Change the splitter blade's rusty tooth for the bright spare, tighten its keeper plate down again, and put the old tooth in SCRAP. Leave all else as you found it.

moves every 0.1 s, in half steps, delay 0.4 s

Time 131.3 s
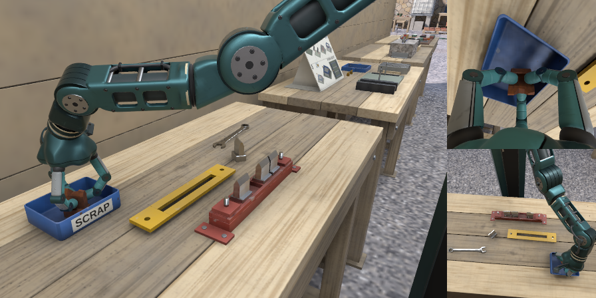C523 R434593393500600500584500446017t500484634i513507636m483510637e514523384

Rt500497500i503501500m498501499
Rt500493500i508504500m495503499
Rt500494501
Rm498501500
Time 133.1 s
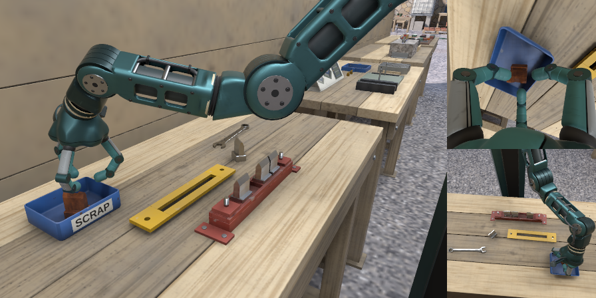C523 R438583396486599502581513442039t500472636i524514636m476514637e526535385

R595496575498538544500
R595498575494542528500
R594498577490544516500
R592498578488544508500
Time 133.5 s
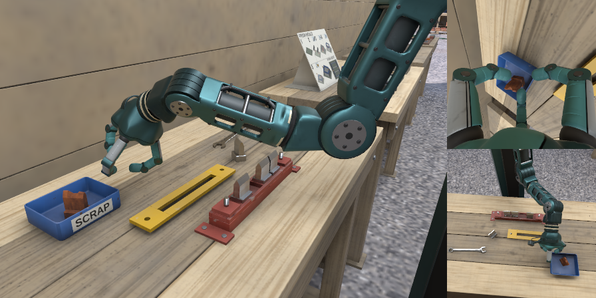C523 R453580409447584510557544430039t500472636i524514636m476514637e558551386

R592500578486544503500
R592502578482544491500
R590502577478542480500
R580502571472538467500
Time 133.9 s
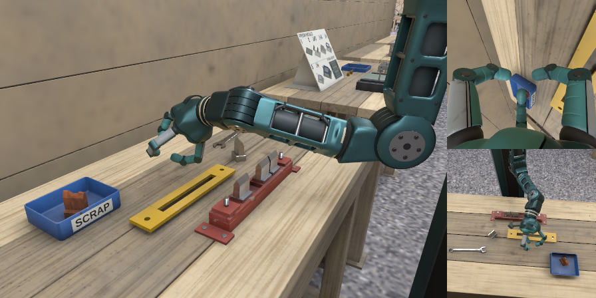C523 R473579425434571525523550417039t500472636i524514636m476514637e580554384

R570504565468534460500
R559504557468526460500
R553506549467520463500
R544504542469516466500
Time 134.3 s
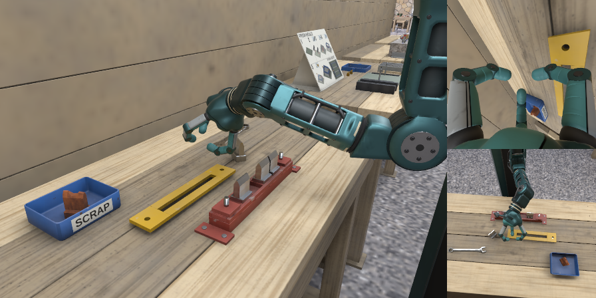C523 R493579442447578534497539408039t500472636i524514636m476514637e583554383

R539504536474512471500
R532504531476510476500
R526502525481508481500
R519502519485506485500
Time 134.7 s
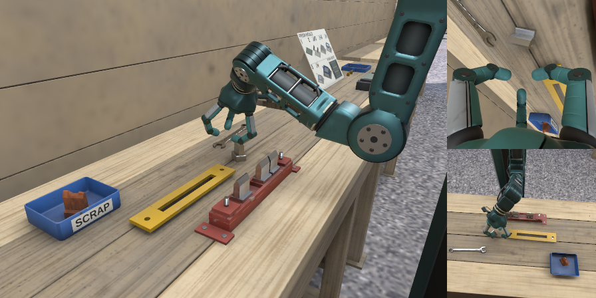C523 R507580454476595521486518403039t500472636i524514636m476514637e570553391

R515502515490504489500
R508502507495502494500
hold
hold
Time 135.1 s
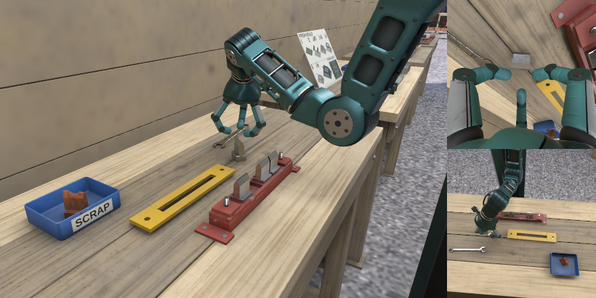C523 R515581460495600505480504402039t500472636i524514636m476514637e561550400

R498498501
hold
hold
R500502500
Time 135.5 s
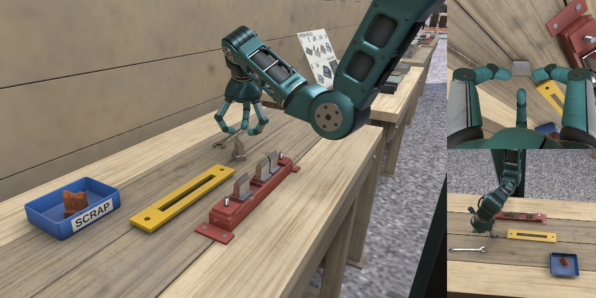C523 R517582462500600500478500402039t500472636i524514636m476514637e559549403

R500516500
R497530499
R497538499500502500500
R498540501
R500538500
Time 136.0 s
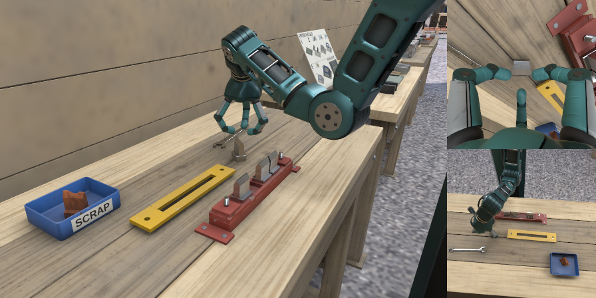C523 R517582462500600500478500402039t500472636i524514636m476514637e558549404

R500530500
R500522500
R500514500
R500508500
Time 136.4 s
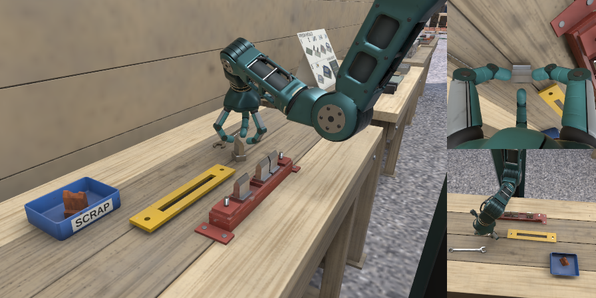C523 R517589462500600500477500403039t500472636i524514636m476514637e560550402

hold
hold
Rt500504500i498499500m503498500
Rt500510500i493496500m507496500
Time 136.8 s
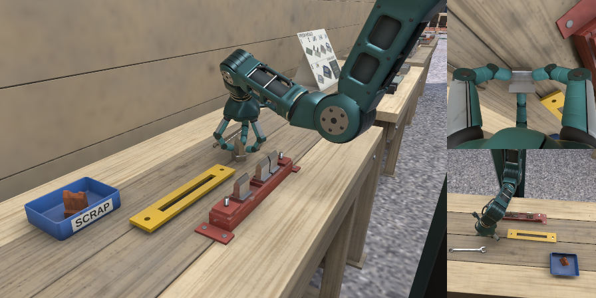C523 R517594462500600500477500403039t500472636i524514636m476514637e561550402

Rt500513500i490494500m511494500
Rt500510500i490494500m510494500
Rt500498499i498499499m502499498
Rt500499497i497498497m505497495
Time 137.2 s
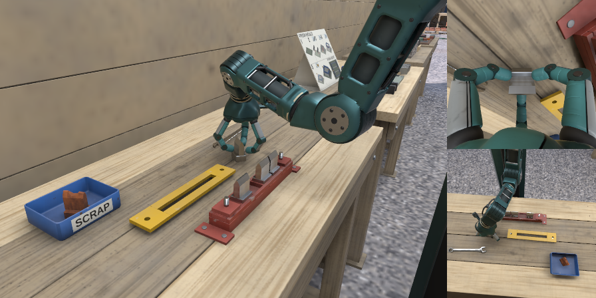C523 R517595462500600500477500403036t500474637i523514636m477513637e561550401

Rt500503495i494497494m509495492
Ri493496494
Rt500506497i492495494m511494493
hold
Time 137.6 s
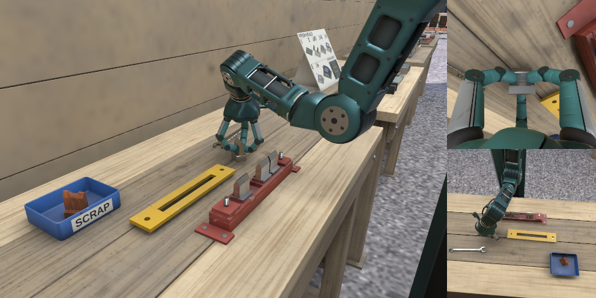C523 R517595462500600500477500403020t500482636i516509636m483510637e561550401

Ri493496495
hold
Ri493496496
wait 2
R500496500
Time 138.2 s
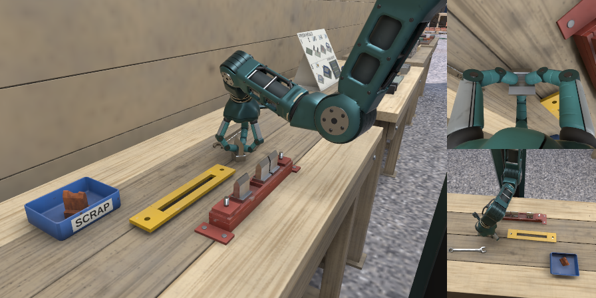C523 R517595462500600500477500403017t500484634i513508634m484510636e561550401

R500492500
hold
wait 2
R500494500
R500484500e500488500
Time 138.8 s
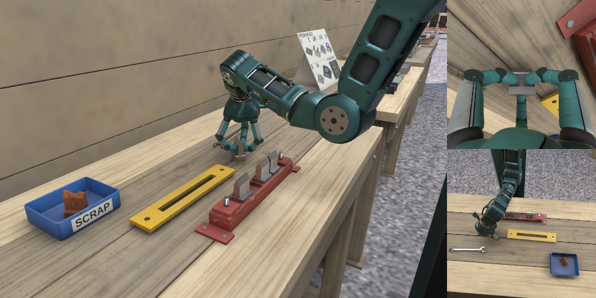C523 R517594462500600500477500403016t500485634i513507635m483510636e561550401

R500470500e500470500
R500454500e500458500
R502444499e498456501
R500446500e498458501
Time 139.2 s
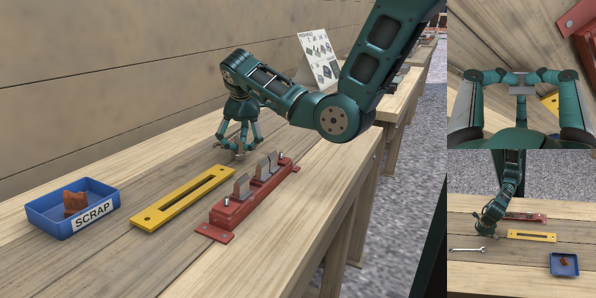C523 R517593462500600500477500403016t500485634i513507635m483510637e560550402

R500454500e498458501
R500456500e500458500
R500456500e500458500
R500456500e500458500
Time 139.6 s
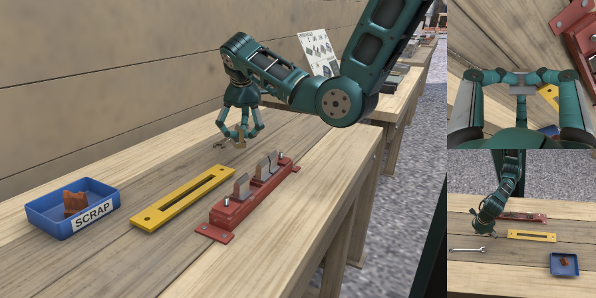C523 R517583462500600500477500403016t500485634i513507635m483510637e560542402

R502456499e500458500
R502456499e500458500
R499458498e500458500
R499464498e502458499
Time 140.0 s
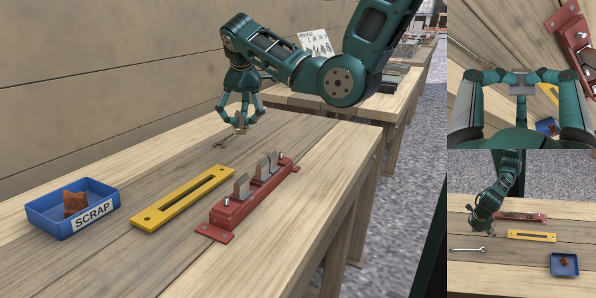C523 R517574462500600500477500403016t500485634i513507635m483510637e560533402

R500476500e503466496
hold
hold
hold
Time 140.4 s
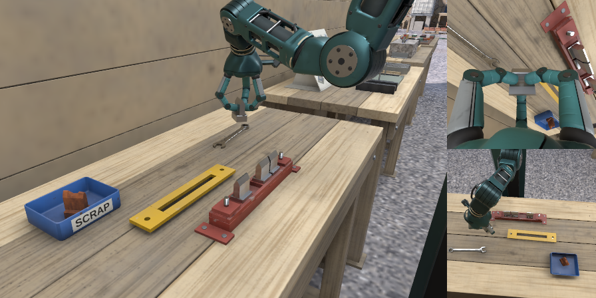C523 R516565462500600500477500403016t500485634i513507635m483510637e560524402

hold
hold
R490498503505510506500
R482500505514522513500
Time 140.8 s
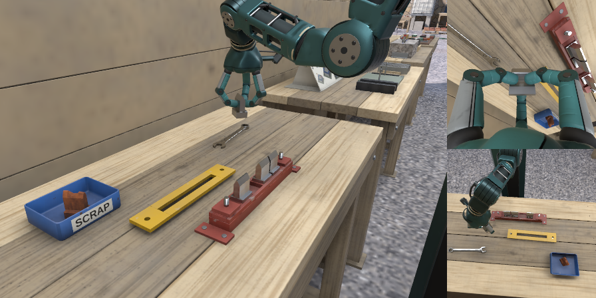C523 R517564462500600500477500403016t500485634i513507635m483510637e561520402

R474502507516532519500
R468502508516540523500
R463504508516552530500
R461504507514560536500
R462504504509566538500
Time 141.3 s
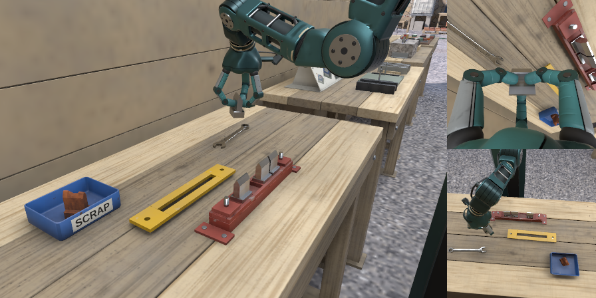C523 R515564463496600505470503405016t500485634i513507635m483510637e561520401

R464504501502568539500
R467504497496568540500
R469504493492566540500
R474502489484566540500
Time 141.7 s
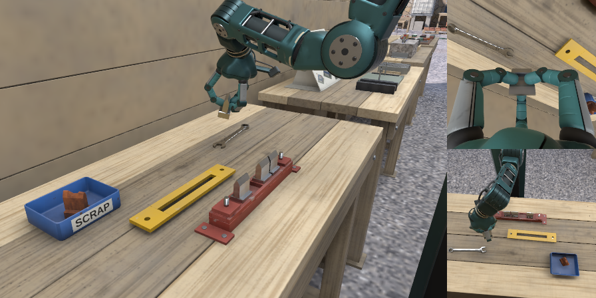C523 R507565465480596520437503422016t500485634i513507635m483510637e559520400

R475502486478568536500
R480502483472568533500
R483502480469566532500
R487502475468564530500
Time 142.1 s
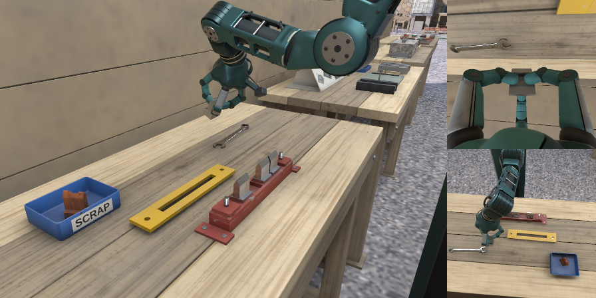C523 R499567465467588533410480461016t500485634i513507635m483510637e556519401

R491504473466566531500
R493502470466566529500
R498502465466566529500
R502502461465564527500
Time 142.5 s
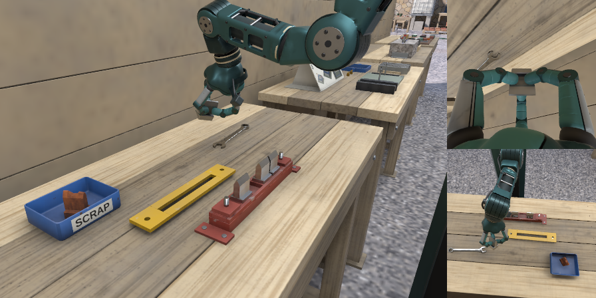C523 R494568461461585535412455513016t500485634i513507635m483510637e553518404

R507504458465564527500
R511502456464566526500
R514502452463566524500
R518502448461566520500
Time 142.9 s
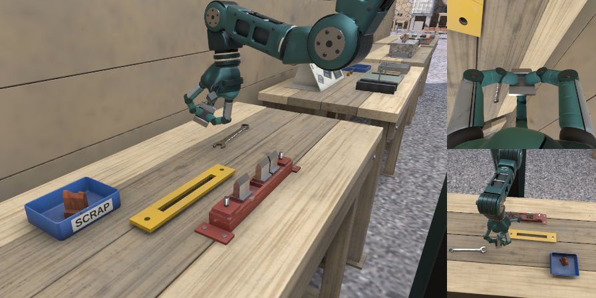C523 R492569454460585533442448562016t500485634i513507635m483510637e556518404

R523504445458566515500
R527504443459566508500
R530502441460564501500
R536502439461562495500
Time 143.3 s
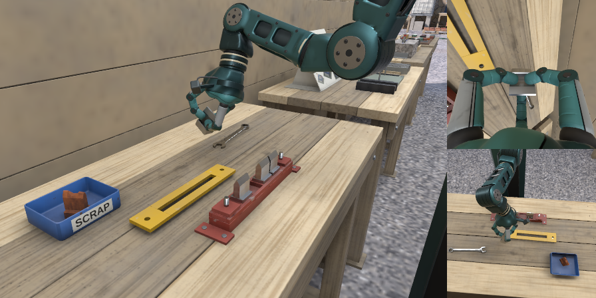C523 R494570445459586530489463592016t500485634i513507635m483510637e564521399

R539502441464560492500
R539504446469554487500
R539502448474548484500
R539502453479542482500
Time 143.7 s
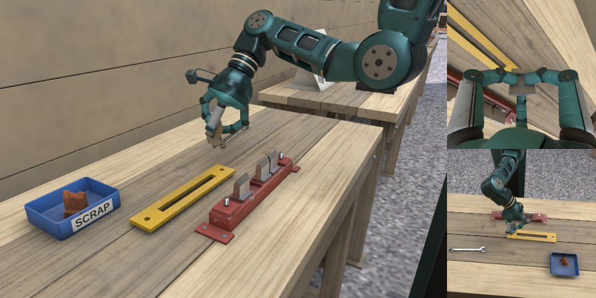C523 R500571433467592522537492593016t500485634i513507635m483510637e573524391

R537502458484536481500
R533502463487530484500
R529502469490524485500
R524502476491520487500
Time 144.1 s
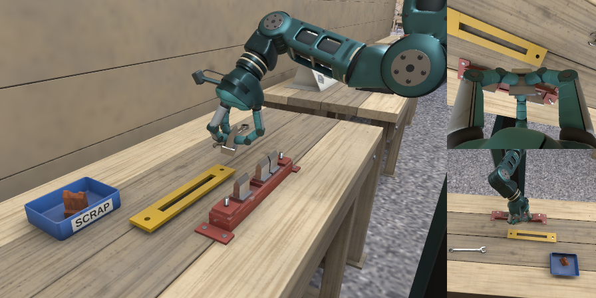C523 R508572421482598510571506571016t500485634i513507635m483510637e580524384

R518500482493514490500
R511498490497506495500
R503498496
hold
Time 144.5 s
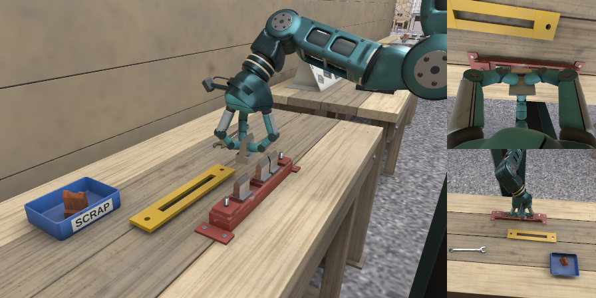C523 R516573412495600503585503552016t500485634i513507635m483510637e585524380

hold
hold
R502518499
R502538499
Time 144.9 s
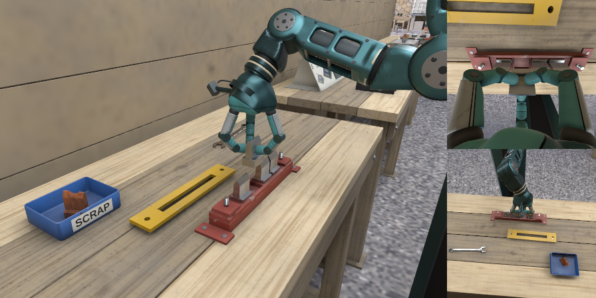C523 R518573410500600500589500546016t500485634i513507635m483510637e587524379

R502546499
R500544500
R500538500500502500500
R500528500
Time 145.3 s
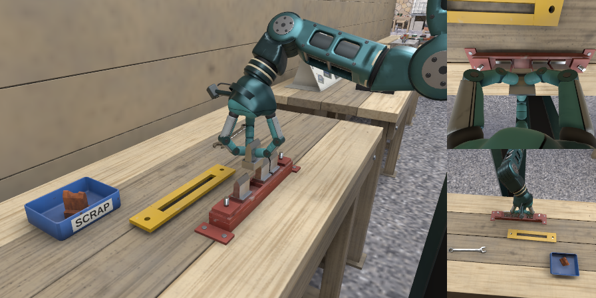C523 R518576410500600500589500547016t500485634i513507635m483510637e587524379

R500520500
R500516500
R500514500
R500510500
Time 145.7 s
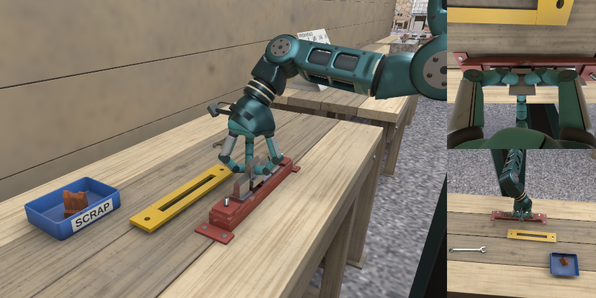C523 R518585410500600500589500546016t500485634i513507635m483510637e587524379

R500506500
hold
Rt500503498
hold
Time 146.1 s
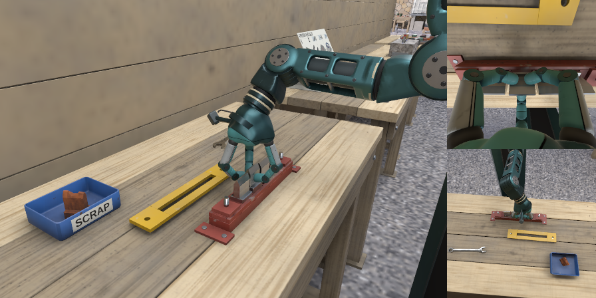C523 R518589410500600500589500546016t500485634i513507635m483510637e587524379

hold
R500502500t500502498i496497496m510494493
Rt500497501i501501499m504498497
Rt500491503i508505501m497502499
R500500500t500489504i510506503m494503500
Rt500491502i510506503m494504501
Rt500496500i505503502
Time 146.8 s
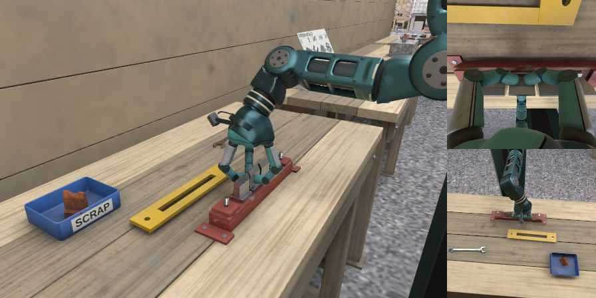C523 R518589410500600500589500546016t500485634i512507634m483510636e587524379

Rm499501500
hold
hold
hold
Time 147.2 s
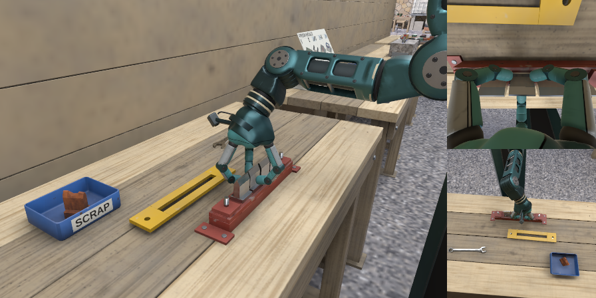C523 R518589410500600500589500546035t500474637i522513636m478513636e587524379

R500480500t500498500i502501500m498501500
R498460501t500493502i507504502m493504503
R483448502t500490508i511506510m488507511
R462444501t500485515i513508515m488507514
R437452504t500484513i512507511m488507510
R420466506t500483507i515509506m485509506
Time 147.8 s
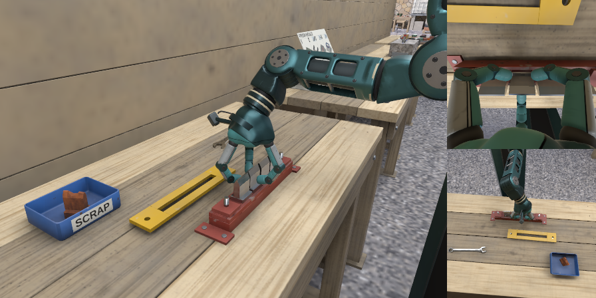C523 R518588410500600500589500546037t500473636i523513637m477513636e587524379

R413486507t500488502
R420504506
R433516505t500495500
R444522504
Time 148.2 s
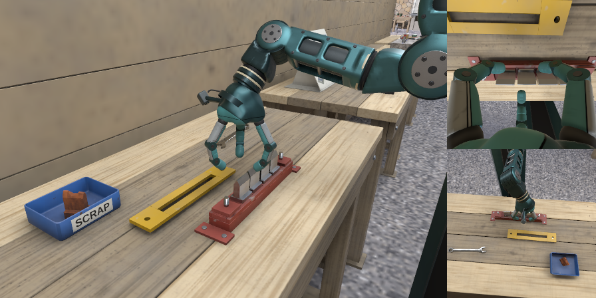C523 R511577410500600500589500546070t500457650i538522650m463521650e582524383

R454524503
R461520502
R470514502
R477510503
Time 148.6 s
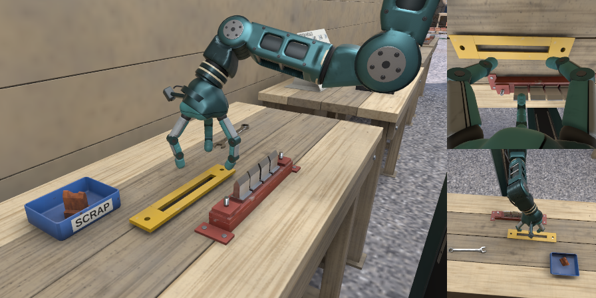C523 R494577411501600500589499546095t500445652i548528652m452528652e568523390

R488506502
hold
R502500499
R502500499
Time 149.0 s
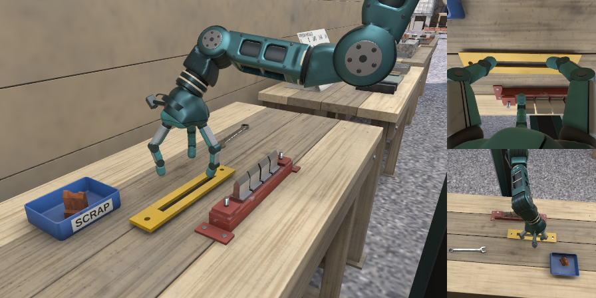C523 R485581412501600500589500546097t500443653i549528652m451528652e561522393

hold
hold
R498518501
R499534503500502500500
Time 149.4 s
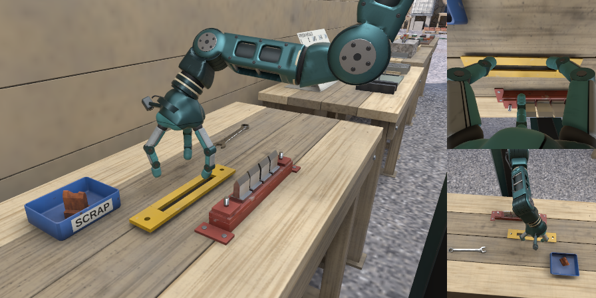C523 R484582412500600500589500546097t500443653i549528652m451528652e560521393

R499544503
R499548503500502500500
R498544501
R498534501
